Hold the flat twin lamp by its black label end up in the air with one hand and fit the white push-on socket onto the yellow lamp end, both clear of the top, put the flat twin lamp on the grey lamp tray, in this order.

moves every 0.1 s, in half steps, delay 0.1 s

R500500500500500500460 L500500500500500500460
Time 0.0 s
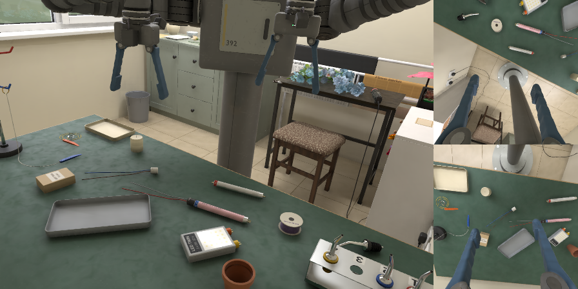C526 R455567455500600500595500468124e390513505 L548555449500600500405500531124e631484459

R500500500500514500460 L495504491500494500460
R500500500500536500460 L485510477503482500460
R500500500500568500500 L475518464504470498500
R500500500500596500460 L467524452506460499500
R500500500500616500460 L463526447506456499472
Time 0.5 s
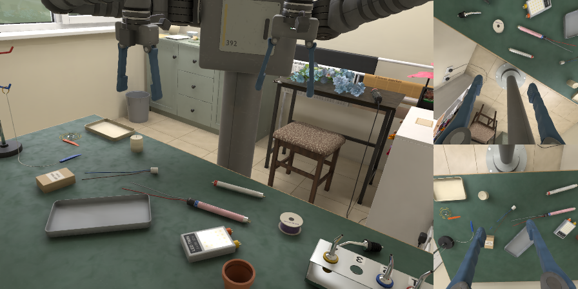C526 R455567455500600500575500434084e390515505 L544557443500600503401500514080e626486456

R500500500500626500460 L461528443507454501500
R500500500500630500460 L461528443507454501500
R500500500500632500472 L460528442507452501500
R500500500500632500500 L460528442504452501500
R500500500500632500500e504530495 L460528442504452501500
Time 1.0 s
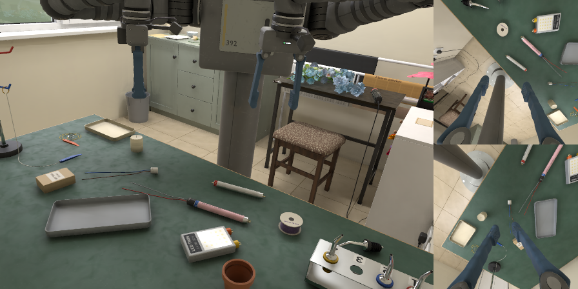C526 R455566455500600500494500400030e390519504 L536563431499600508402500481080e617491451

R500500500500632500500e505534494 L460528442506454502500
R500502500500634500500 L460528442506454502500
R500502500500634500500 L460528442505452504500
R500500500500632500500 L460526442505452504500
R500500500500632500500e504518495 L460528442505452504500
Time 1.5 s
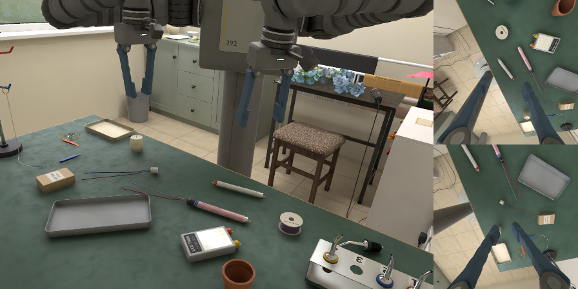C526 R455567455500600500421500438030e391525503 L529568420494599511412501452080e608497447

R500500500500632500500e503512497 L461528440505452504500
R500500500500632500500e501504498 L460528442503454505500
R500500500500632500500e501502498 L460528442503452505500
R501510498502614501500e501504498 L460528442502454507500
R504526498503586500500e503514497 L458528440502452507500
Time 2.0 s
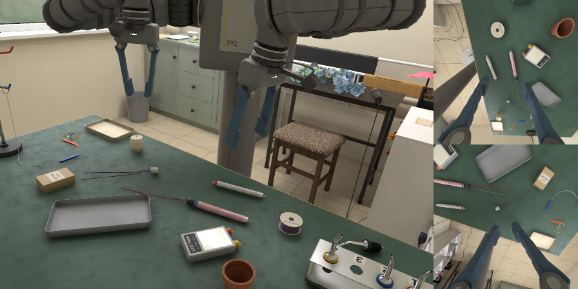C526 R455567455500600500403500525030e392527503 L520574408487598512433501426080e599504444

R508542496503562500500 L459526439502452507500
R509554495504550498500 L458528440502452507500
R511562493504548498500 L459528439502452507500
R511566493505548497500 L460530442502452507500
R511566493504548495500 L460532442501454508500
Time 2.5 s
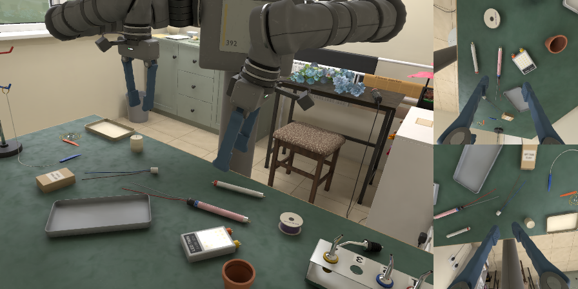C526 R457579454502600503423500564030e393534502 L511580395479597509464501407080e590511443

R511566493504548495500 L463536444501454508500
R511566493503548497500 L463542447499452507500
R511566493503548497500 L466548450499452507500
R512566494501548496500 L467554455499452507500
R512566494501548496500 L470558460498452509500
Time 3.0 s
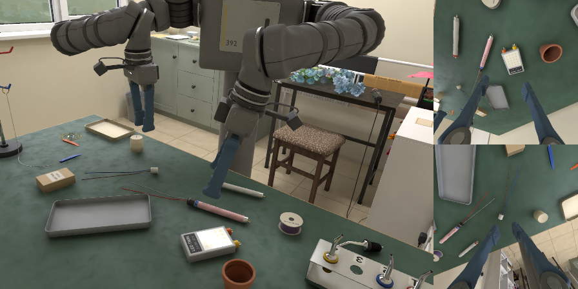C526 R460592452506600504449500586030e395545504 L504589384472596502497501400080e581519443

R512566494502548494500 L475564467498452509500
R511564493502548494500 L480566474498454509500
R509560495501546496500e508542519 L485566480498456506500
R508554493501542496500e506534518 L490560487498460506500
R509550495500532497500e506528515 L492554491496468505500
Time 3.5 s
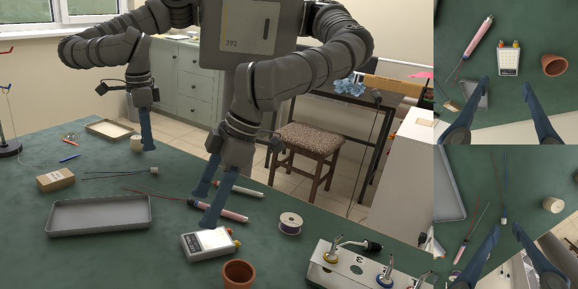C526 R462605451511599503479500598030e397555508 L500602380469595491528501404080e580528443

R509548495500522497500 L497552495497478503500
R508538496500514497500 L497540497497486503500
hold
L498510499
hold
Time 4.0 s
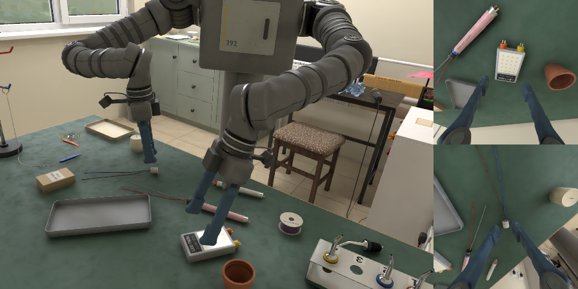C526 R463610451512599502487500599030e398559509 L500608379468594488536500407080e581533444

hold
hold
L498516499
L494532498
L493544497
L490546497
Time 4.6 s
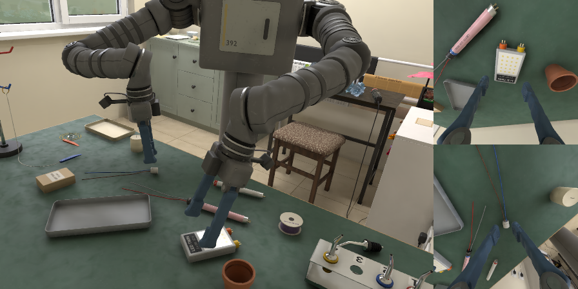C526 R463610451512599502487500599030e398559509 L499613379468594488536500407080e578535445

L489542494
L488538496
L491528495
L491522498
hold
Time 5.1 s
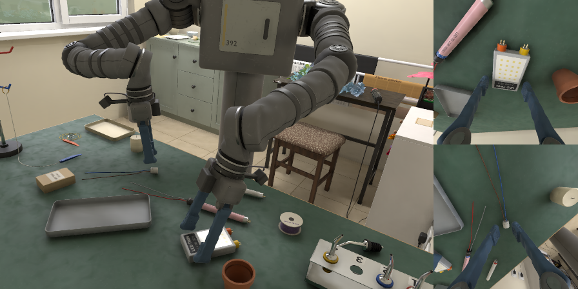C526 R463610451512599502487500599030e398559509 L497620378468594488536500407080e573539446

hold
L498502499
hold
L500500500500500500460
L500500500500500500460
L500500500500500500460
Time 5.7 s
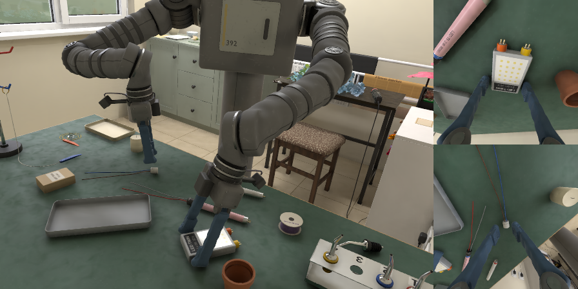C526 R463610451512599502487500599030e398559509 L497621378468594488536500407080e572540447

hold
L500500500500500500460
L500500500500500500490
L500500500500500500490
L500500500500500500490
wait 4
L500472500500496500500
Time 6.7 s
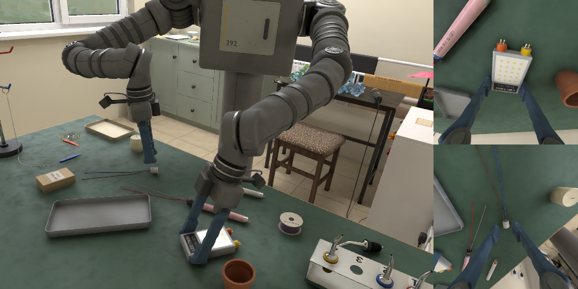C526 R463610451512599502487500599030e398559509 L497621378468594488536500407064e572540447

L501448498500490500500
L501440498500478500500
L503450500501466498500
L503458500501456498500
L504464498500452500500
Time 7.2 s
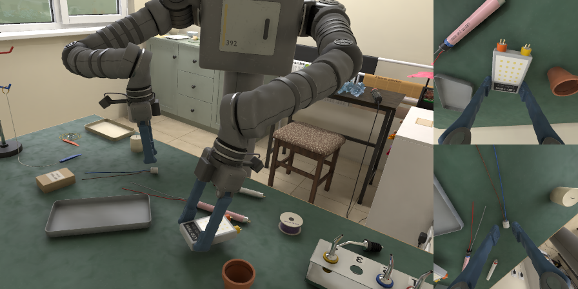C526 R463610451513599502487500599030e398559509 L497610378471594481554500416064e577534445

L508466499500452500500
L513468500500452500500
L518470499500452500500
L526476500500450500500
L531482500500450500500
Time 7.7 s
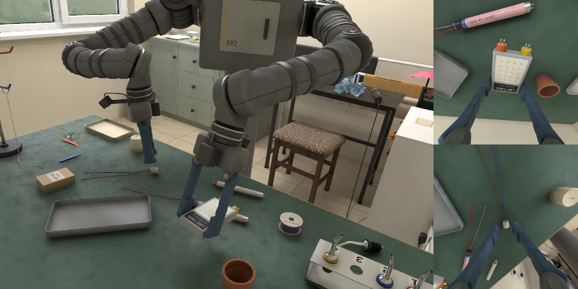C526 R463610451513599502487500599030e398559509 L501604378479594473579500439064e581528443

L533486501501450498500
L534492502501452498500
L536496503501452498500
L536498503500452500500
L536500503500450500500
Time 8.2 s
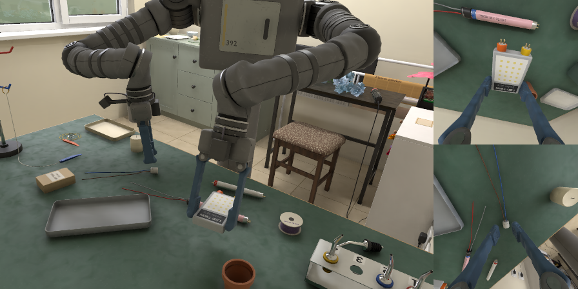C526 R463610451513599502487500599030e398559509 L507603378488594468594500466064e584525443

L536500503500450500500
L539500503500450500500
L539500503500452500500
L537500505500452500500e503502500
L537500505501450498500
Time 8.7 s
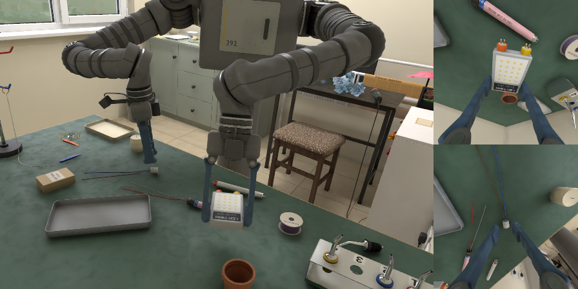C526 R463610451512599502487500599030e398559509 L515603379500594466600501500064e585524443

L537500505501450498500
L536500503501450498500
L537500505500452500500
L537500505500452500500
L537500505500452500500
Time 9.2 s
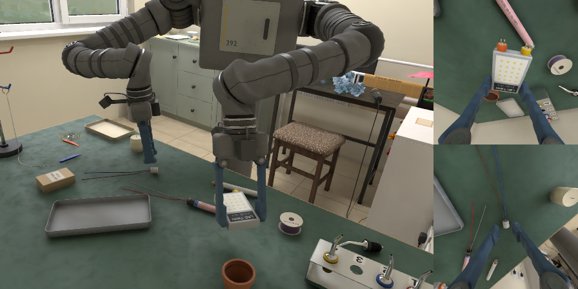C526 R463610451512599502487500599030e398559509 L523603380512594468593501538064e585524443

L536500503501450498500
L535500505501450498500
L535502505501450498500
L533506506498452499500
L533512506498452499500
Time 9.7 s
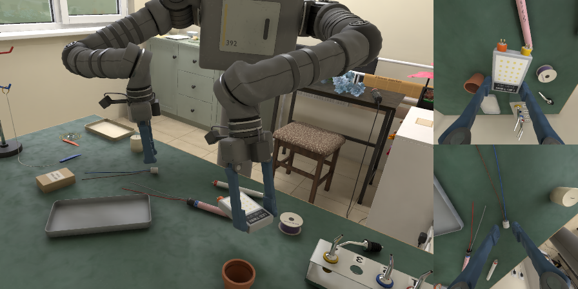C526 R463610451512599502487500599030e398559509 L529604381522594474576500565064e583524443

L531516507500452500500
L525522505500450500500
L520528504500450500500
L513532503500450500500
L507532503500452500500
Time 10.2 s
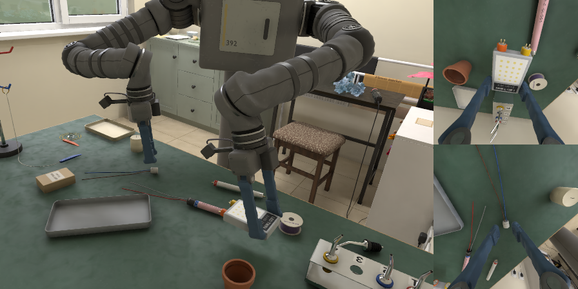C526 R463610451512599502487500599030e398559509 L534608382529594483549500587064e578528444

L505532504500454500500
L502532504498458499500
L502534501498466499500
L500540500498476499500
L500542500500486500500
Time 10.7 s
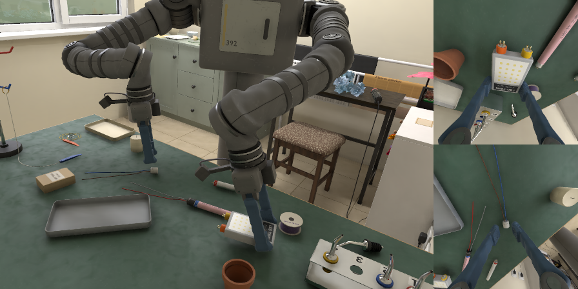C526 R463610451512599502487500599030e398559509 L535616382533594492522500597064e569534446

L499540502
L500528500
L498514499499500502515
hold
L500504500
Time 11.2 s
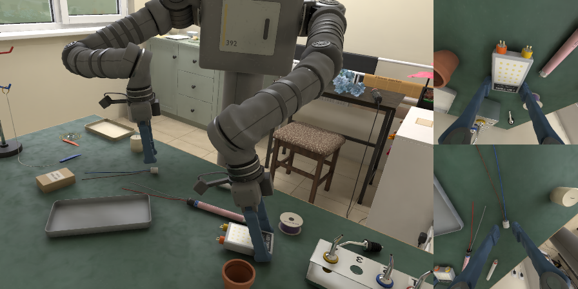C526 R463610451512599502487500599030e398559509 L535620382533594493521500598067e566537448

hold
hold
hold
R500508500 L500500500502500510500
R503518500 L500500500505500519500
R504526501 L500502500507500529500
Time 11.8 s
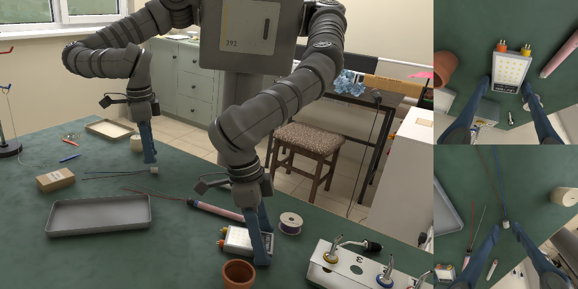C526 R463611451513599502487500599030e398559510 L535621382529595494521500598079e569537447

R504528501 L500502500507500536500
R504528501 L499500502509500540500
R506528499 L500498500509500543500
R504526501 L498498499509500543500
R504524501 L498500499509500543500
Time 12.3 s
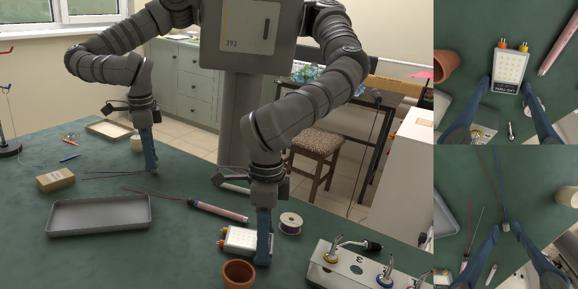C526 R464617451512599502487500599030e399562510 L535621382506600499521500598079e586539445

R503522500 L498500499510500542500
R503520500 L500498500509500540500
R502516501 L500498500507500536500
R502514501 L500498500506500533500
R500512500 L500498500506500528500
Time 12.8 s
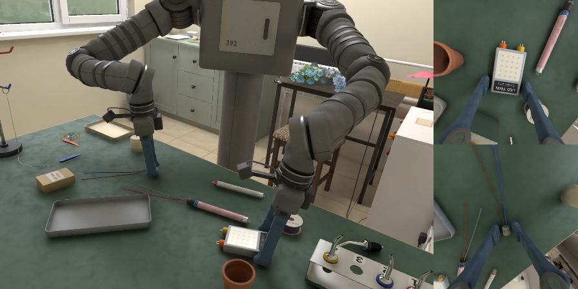C526 R464621451513599502487500599030e400564511 L535621382478598504521500598079e597544446

R500510500 L501498498505500522500
hold
hold
hold
hold
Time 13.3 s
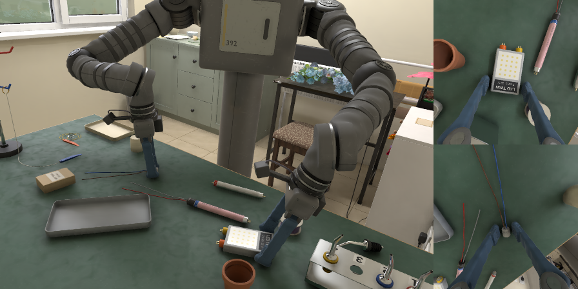C526 R464622451512599502487500599030e400564511 L535620382467594507521500598079e600546447

R500504500500500500490 L500500500499500502460
R500504500500500500490 L500500500499500502460
R500504500500500500490 L500500500500500500460
hold
L498502499500500500460
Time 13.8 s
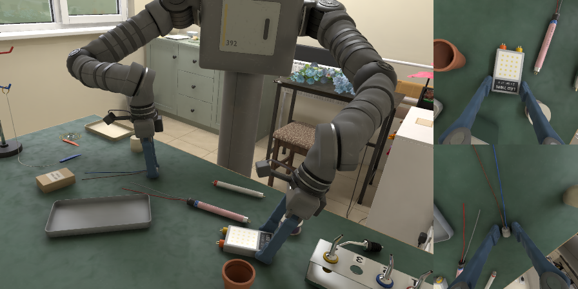C526 R464622451512599502487500599020e400564511 L535620382466594507521500598064e601546447

R500502500500500500480 L500502500500500500490
L500502500500500500490
L500502500500500500490
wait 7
R500472500 L500470500
R501440498500502500500 L499436502
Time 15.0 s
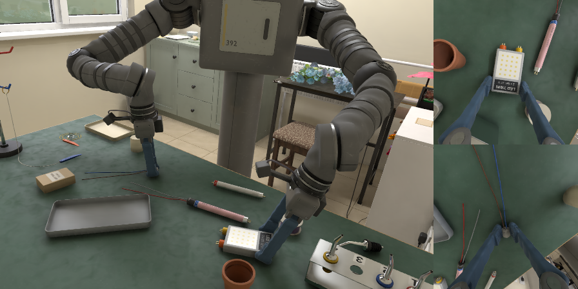C526 R464622451512599502487500599016e400564511 L535620382466594507521500598064e601546447

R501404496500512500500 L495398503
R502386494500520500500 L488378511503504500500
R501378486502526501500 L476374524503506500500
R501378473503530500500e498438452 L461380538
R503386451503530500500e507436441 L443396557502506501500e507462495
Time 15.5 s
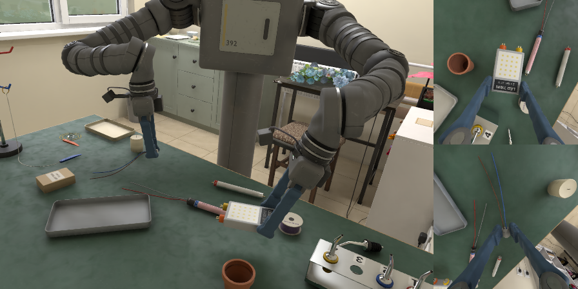C526 R464599448512599499500501600016e398555505 L531597385467594508523500597064e605535445

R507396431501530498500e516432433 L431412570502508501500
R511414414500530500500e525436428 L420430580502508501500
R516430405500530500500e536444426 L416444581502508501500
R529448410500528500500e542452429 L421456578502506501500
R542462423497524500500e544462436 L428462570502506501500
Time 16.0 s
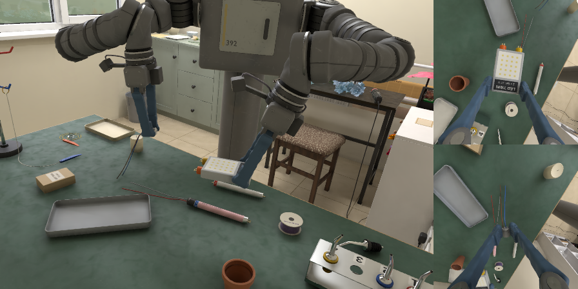C526 R466583434512599499519499598016e404542490 L517584399467594509527500596064e603531444

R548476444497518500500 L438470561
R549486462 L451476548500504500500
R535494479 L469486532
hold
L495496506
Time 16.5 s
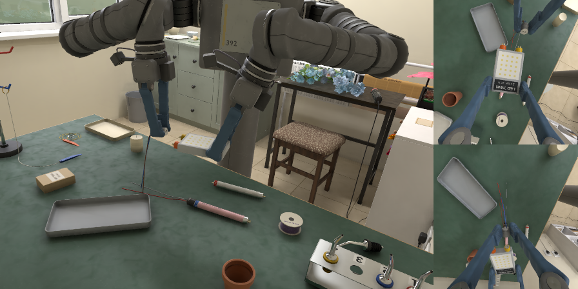C526 R475579424512599497528500596016e410539482 L507578409467594510530500596064e599529443

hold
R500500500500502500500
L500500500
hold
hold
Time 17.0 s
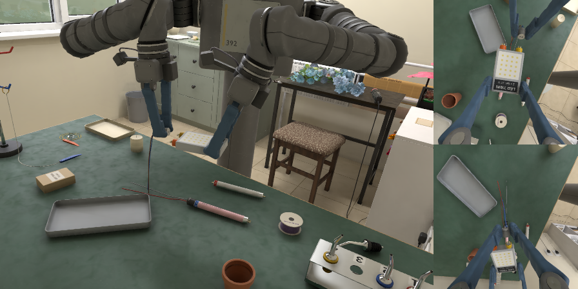C526 R475579424512599496529500596016e411539482 L506578409467594510530500596064e599529443

hold
hold
hold
hold
hold
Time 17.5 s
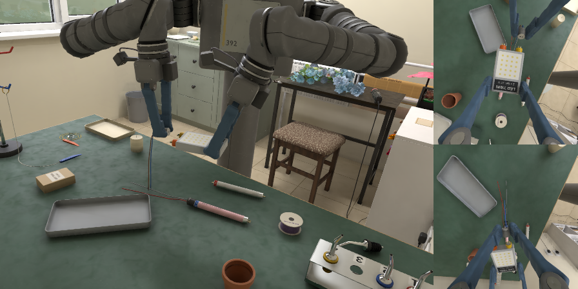C526 R475579424512599496529500596016e411539482 L506578409467594510530500596064e599529443

hold
hold
hold
hold
hold
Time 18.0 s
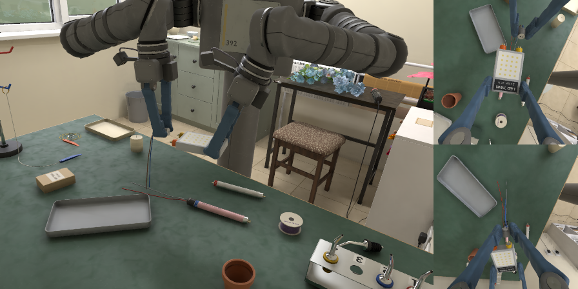C526 R475579424512599496529500596016e411539482 L506578409467594510530500596064e599529443

hold
hold
hold
hold
R502500501503500505500
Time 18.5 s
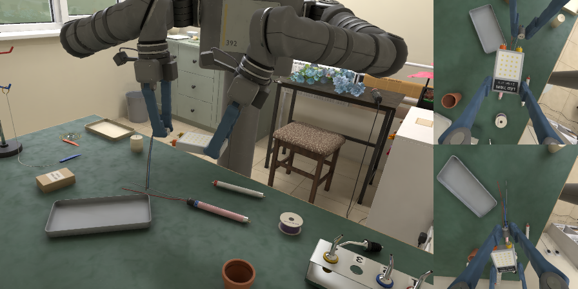C526 R475579424512599496529500596016e411539482 L506578409467594510530500596064e599529443

R500500500505500509500
R500500500507500516500e516462477
R500502500509500518500e519456474 L500498500
R500500500509500518500e517454475
R498500499506500515500e516460480 L503498500
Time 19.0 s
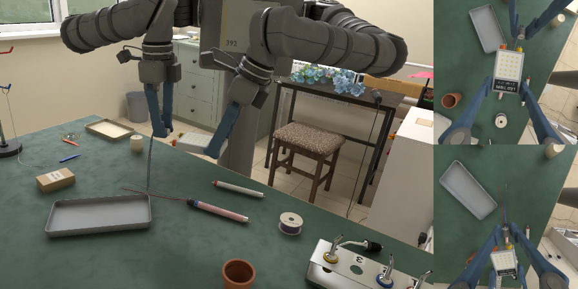C526 R475579424502600501529498596016e414533478 L506578409467594510530500596064e599529443

hold
hold
R500500500502500501500
hold
hold
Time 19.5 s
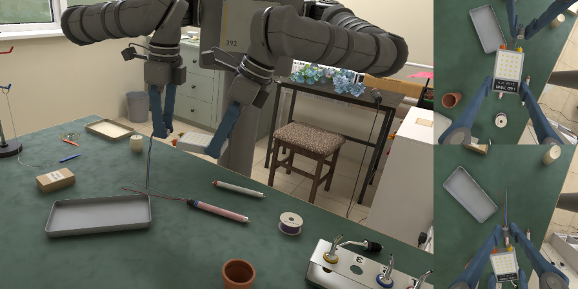C526 R475579424498600503529498596016e415529476 L507578409467594510530500596064e600529443

hold
R506500499
R513500497500500503500
R518500497502500504500
R519500495
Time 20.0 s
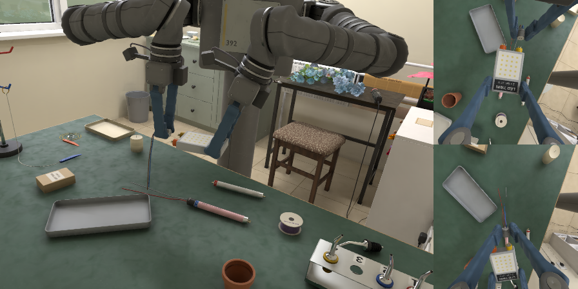C526 R477579424497600504529497596016e416529475 L507578409467594510530500596064e600529443

R521500494500498503500
R518500494e516488487
R518500494e513486490
R517500495500500500500e510486490
R517500495
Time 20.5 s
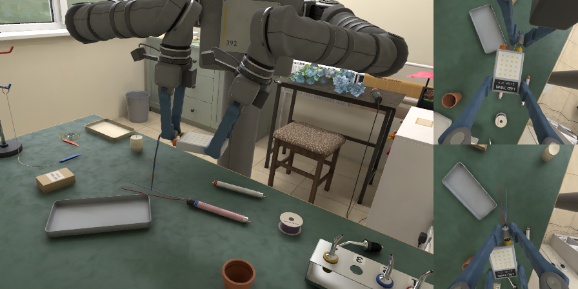C526 R480579423496600504529498596016e420527473 L507578409467594510530500596064e600529443

R515500497500500497500
R517500495
R517500495498500496500
R515500497
hold
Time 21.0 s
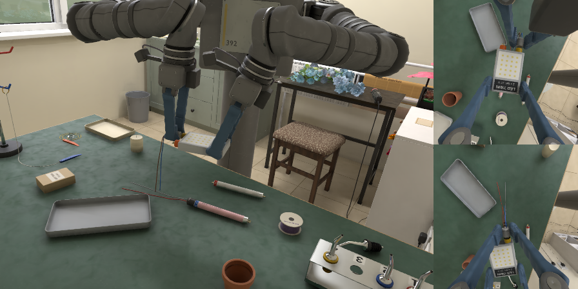C526 R482580422497600503530498596016e421527472 L508578409468594510530500595064e600529443

L491498505500500503500
R508498499
hold
hold
hold
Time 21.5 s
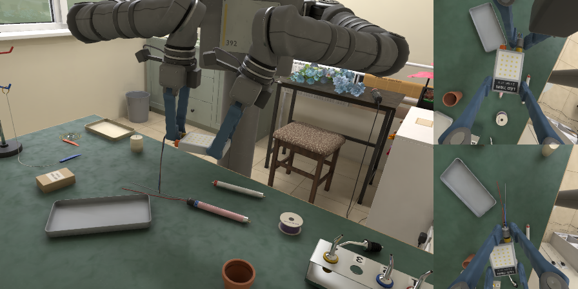C526 R483579422497600503530498596016e421527472 L508578409468594510530500595064e600529443

hold
hold
R513500497
R515500497
R517500495
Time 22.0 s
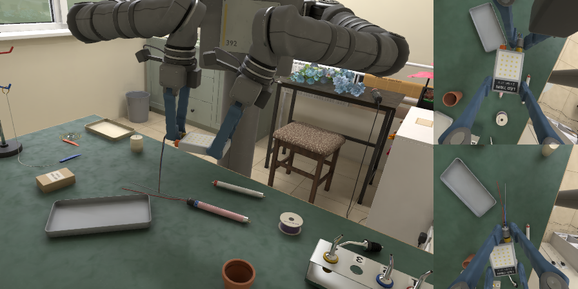C526 R483580422497600503530498595017e421527472 L508578409468594510530500595064e600529443

R518498497
R515498497
hold
hold
hold
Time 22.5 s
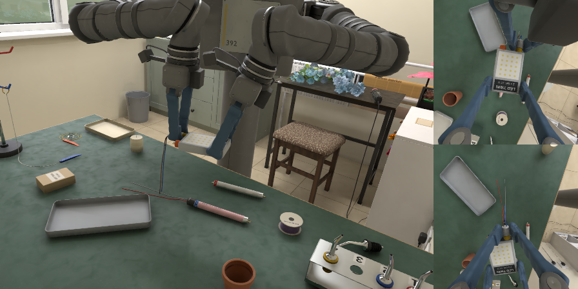C526 R484579421496600503530498596016e422527471 L508578409468594510530500595064e600529443

hold
hold
R511500499
R513500497
hold
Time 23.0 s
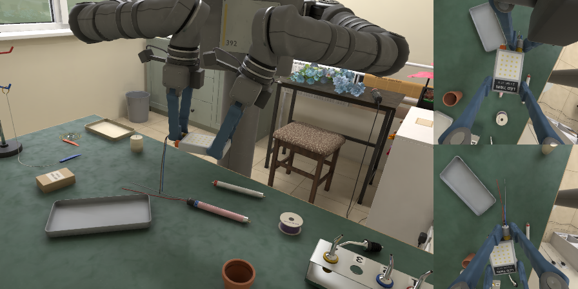C526 R484580421496600503530498595016e422527471 L508578409468594510530500595064e600529443

hold
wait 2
R511498499
R514498499
hold
hold
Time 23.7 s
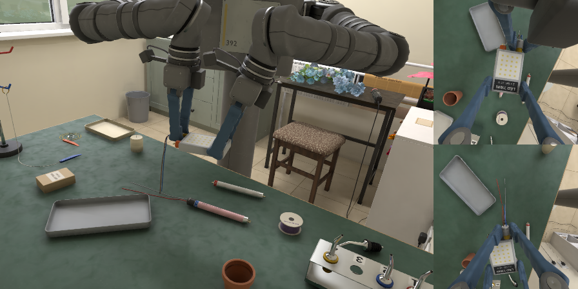C526 R485579421496600503530498596016e423527471 L508578409468594510530500595064e600529443

hold
hold
R502500501
R495500503
R488500506
R488500506
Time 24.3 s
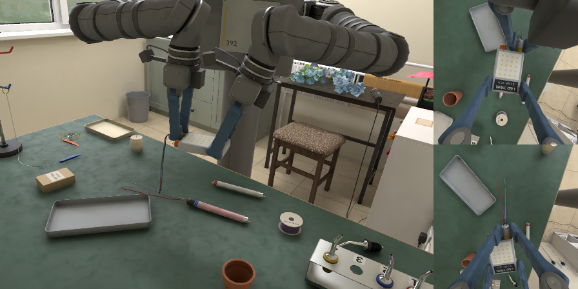C526 R484579422497600503529498596016e422527471 L507578409468594510530500595064e600529443

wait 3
R497502500
hold
hold
R500502500
R501502498500500500511
hold
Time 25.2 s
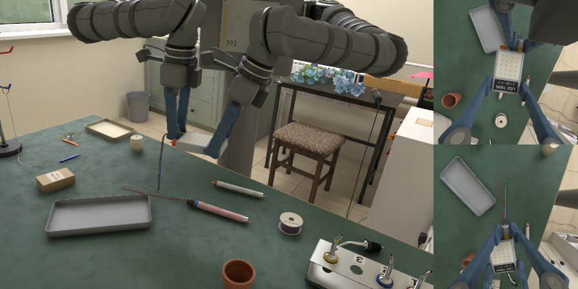C526 R483579422497600503529498596016e421527472 L507578409467594510530500596064e599529443

hold
hold
hold
hold
R500494500
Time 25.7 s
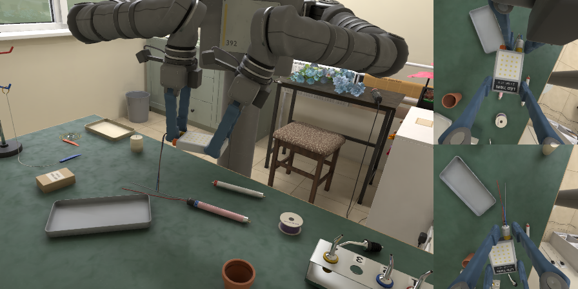C526 R483580422497600503529498596027e421527472 L507578409467594510530500595064e600529443

R496472502
R491446505
R476426520 L500500500
R464420535 L496500499500498500500
R445436558 L468502495500492500500
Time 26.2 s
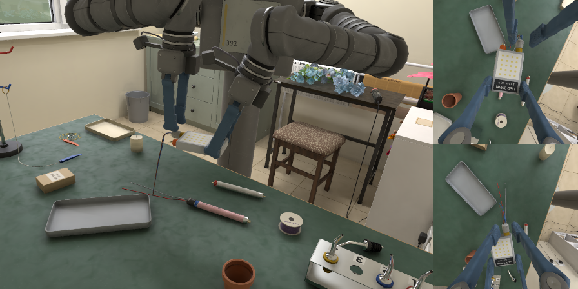C526 R479568425497600503529498596027e418521473 L506578409467594510529500596064e600529443

R434458575 L435504491500486500500
R428476583503500500500 L400506486500478500500
R429484584503500500540 L380508483500472500500
R436488576503500500540 L371508481499470502500
R442490569502500501540 L366508481499468502500
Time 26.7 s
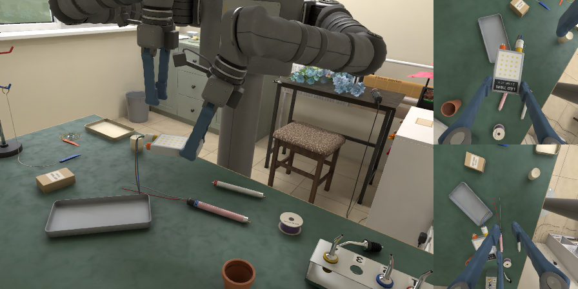C526 R466563441498600503529498596036e403518486 L485579406466594506513499599064e582529443

R452492556502500501540 L364510480497468500500
R462494547502500501540 L364516480497468500500
R475496531503500500540 L376536482497468500500
R487498516503500500539 L393560486497468500500
R495500506 L431590493496468502500
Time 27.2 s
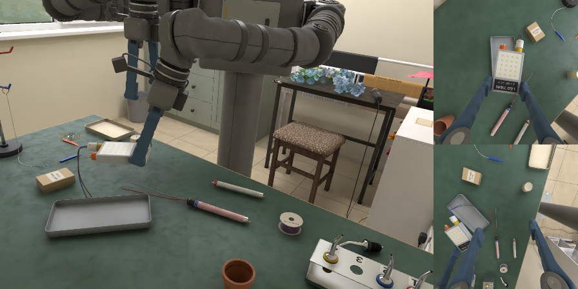C526 R459562448498600503529497596123e396518495 L462585403466594499494499600064e553529451

L467608499496470502500
L499612504497476503500
L515602507500484503500
L521586506
L519568508500496500500
